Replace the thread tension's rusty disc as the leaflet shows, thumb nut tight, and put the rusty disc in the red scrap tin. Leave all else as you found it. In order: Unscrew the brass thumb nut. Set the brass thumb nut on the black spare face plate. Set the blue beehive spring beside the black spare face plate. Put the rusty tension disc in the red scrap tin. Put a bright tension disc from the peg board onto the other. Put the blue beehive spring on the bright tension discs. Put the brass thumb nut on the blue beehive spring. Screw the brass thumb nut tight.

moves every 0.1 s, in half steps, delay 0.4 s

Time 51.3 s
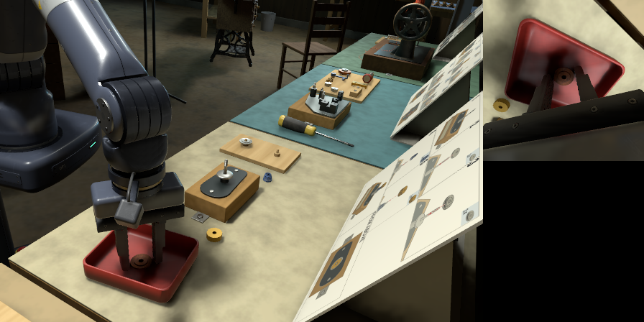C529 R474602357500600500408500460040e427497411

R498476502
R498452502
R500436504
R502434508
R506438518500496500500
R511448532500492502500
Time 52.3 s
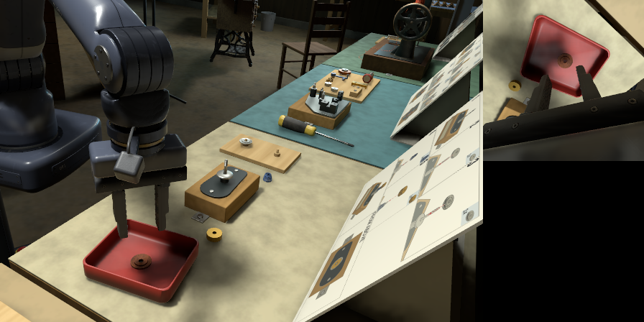C529 R475585360500600500409500458040e422490418

R538490601500476500500
R541496605500476500500
R541498605502474500500
R541500605502474498500
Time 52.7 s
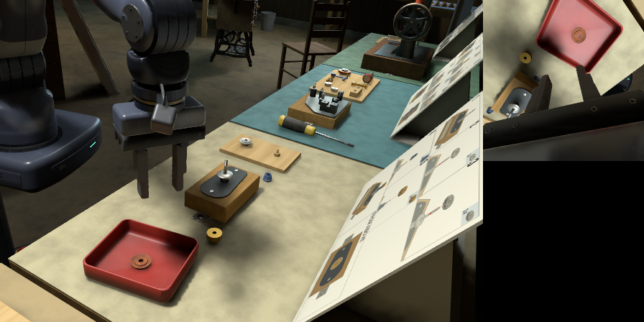C529 R481578375500600500415500447040e422486427

R540500603500476498500
R538498603500476500500
R541498605502474500500
R540500603502474500500
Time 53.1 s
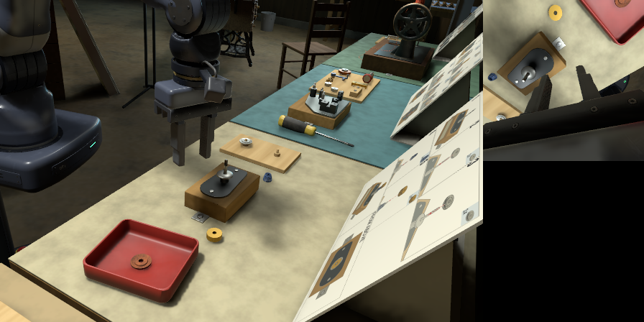C529 R490577398500600500427500431040e423483437

R540500603502474500500
R538502603500476500500
R536508597500476498500
R534516589502478498500
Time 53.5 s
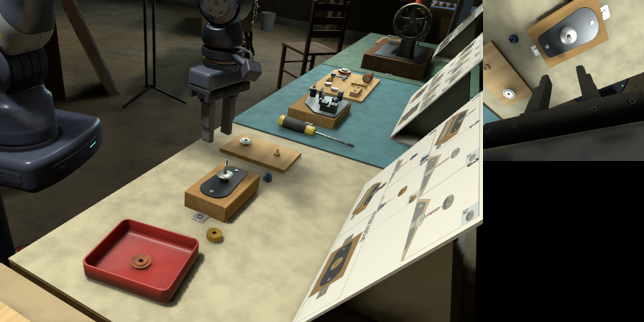C529 R499578421500600500442500419040e426483445

R530524575502482500500
R521534560502486500500
R515540542502490500500
R509540524500494500500
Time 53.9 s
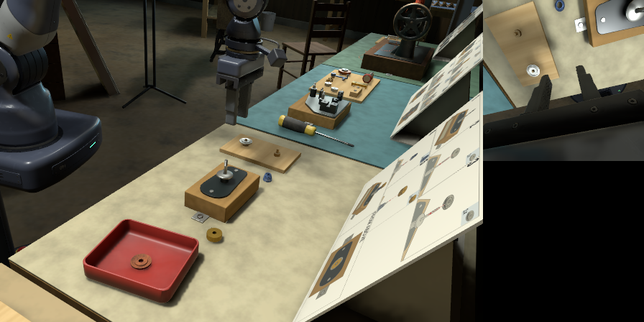C529 R508579443500600499458499409040e432485453

R504532512
R500522504
R498510500
hold
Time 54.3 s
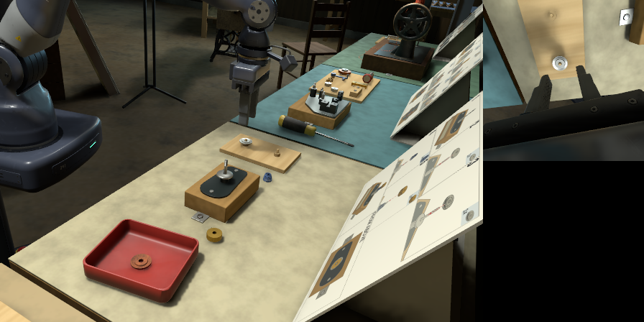C529 R512587455499600500467500406040e438489456

R498498498
hold
hold
hold
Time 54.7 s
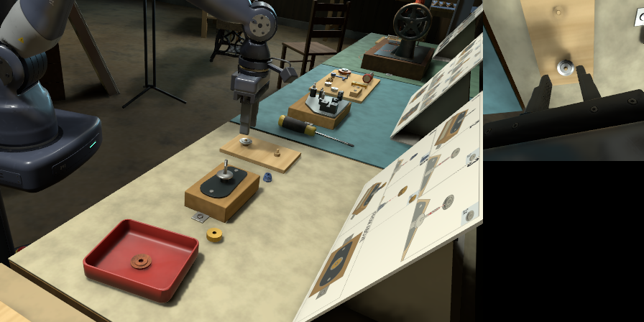C529 R513591456499600500467500406040e439490457

R498518496
R496534494500498498500
R496534496
R498522498
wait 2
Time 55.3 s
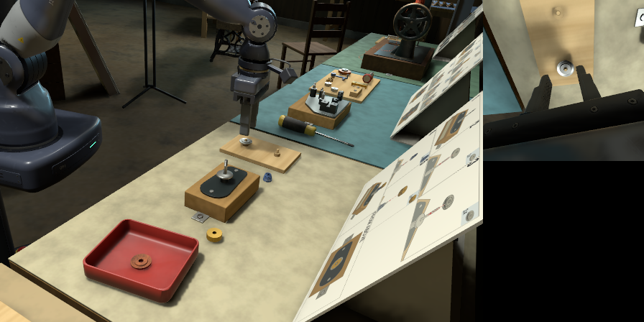C529 R513594455500600500467500405040e440491456

R498498500500500500460
hold
hold
hold
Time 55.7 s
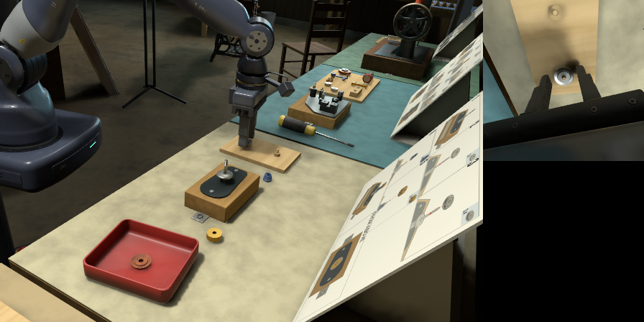C529 R513598455500600500468500405040e442492456

hold
hold
R498478498
R496456498
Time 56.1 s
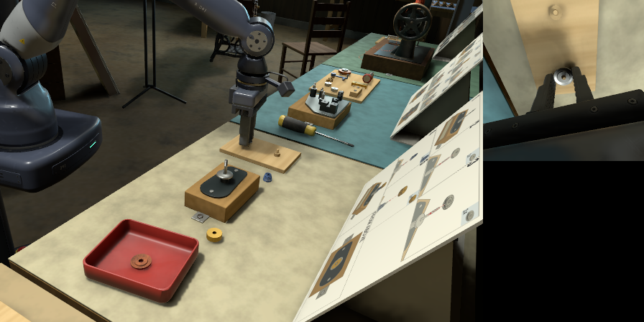C529 R513598455500600500468500405028e442492456

R496442494502502500500
R496440486502504500500
R491446472500506500500
R489452458500510500500
R487464444500514500500
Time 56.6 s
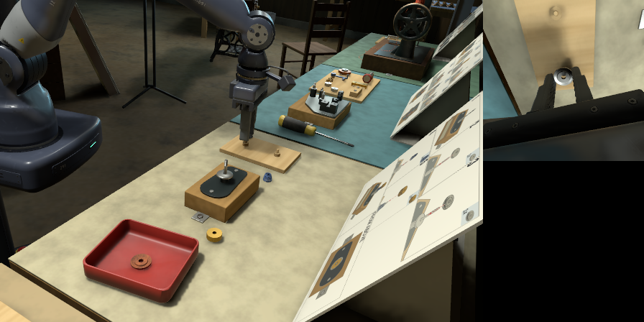C529 R512592455500600500468500405027e438489456

R484472430500516500500
R480482416500518502500
R478488407500522500500
R478494401498524500500
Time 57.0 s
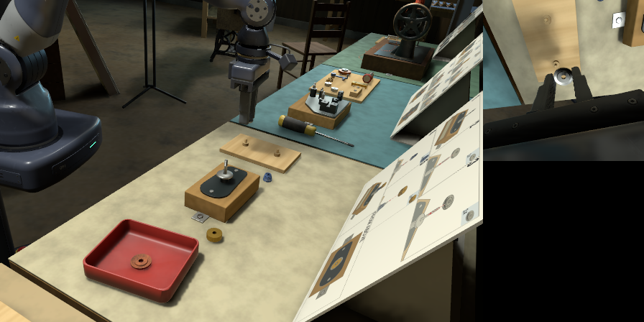C529 R511581448501600501462501407027e433486453

R478498399498524500500
R478502409500520500500
R480502420500518500500
R484506436498516500500
